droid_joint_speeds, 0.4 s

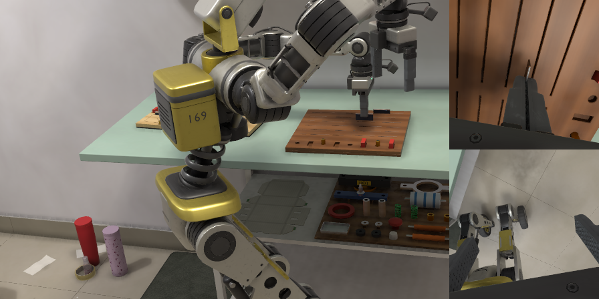R joints -7 131 30 113 -45 90 -143, 330 -280 326, 0 0 -100, 0 -100 0, 110. L joints 78 29 -81 83 79 -92 12, 505 128 71, 1 0 -100, -66 -75 0, 1. Torso joints 351. Base. Camera -445 -1434 811, 28 87 -41, 93 -35 -12

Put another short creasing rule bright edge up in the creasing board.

[0.00, 0.00, 0.00, 0.00, 0.00, 0.00, 0.00, 0.00, -0.11, 0.84, 0.09, 0.72, 0.07, 0.00, -0.17, 1.00, 0.001, 0.000, 0.000, 0.000]
